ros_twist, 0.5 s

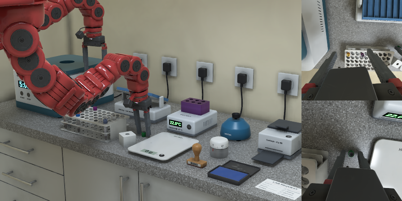R 669 -141 931, 16 0 -99, 5 -100 0, 32. L 716 145 1126, 0 0 -100, 14 -99 0, 80. Camera -715 -1274 1570, 75 60 -28, 62 -79 -2

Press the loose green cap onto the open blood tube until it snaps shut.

right_twist: {linear: {x: 0.000, y: 0.001, z: 0.000}, angular: {x: 0.00, y: 0.00, z: 0.00}}
right_gripper: {position: 0.000}
left_twist: {linear: {x: 0.000, y: 0.000, z: 0.000}, angular: {x: 0.00, y: 0.00, z: 0.00}}
left_gripper: {position: 0.080}
